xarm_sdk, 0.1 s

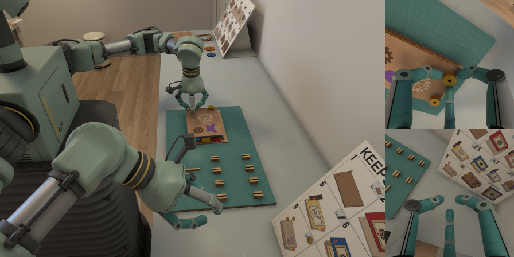R 480 -353 183, 70 0 -71, 0 -100 -1, 27, tips 0 -22 146, 18 10 146, -19 11 146. L 485 201 39, 0 0 -100, -85 53 0, 32, tips 0 24 133, 20 -12 133, -21 -12 132. Base. Camera 442 -667 626, 4 79 -62, 100 -7 -2
right.set_servo_cartesian([480.5, -352.8, 182.6, -179.6, -44.7, -0.2])
right.set_gripper_position(161)
right.move_thumb(0.0, -21.8, 146.2)
right.move_index(18.4, 10.4, 146.3)
right.move_middle(-18.7, 10.6, 146.4)
left.set_servo_cartesian([485.1, 200.5, 39.1, 179.9, 0.0, -122.0])
left.set_gripper_position(190)
left.move_thumb(0.0, 24.0, 132.8)
left.move_index(20.4, -11.8, 132.7)
left.move_middle(-21.0, -11.8, 132.2)
base.move(0.0, 0.0, 0.0)

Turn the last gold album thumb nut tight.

right.move_thumb(0.0, -22.3, 146.2)
right.move_index(17.7, 10.5, 146.1)
right.move_middle(-18.2, 10.7, 146.4)
left.set_servo_cartesian([486.0, 200.9, 37.9, 179.8, 0.1, -123.5])
left.set_gripper_position(130)
left.move_thumb(0.0, 18.0, 132.8)
left.move_index(16.4, -8.8, 132.7)
left.move_middle(-17.0, -9.8, 132.2)
base.move(0.1, -0.1, 0.0)
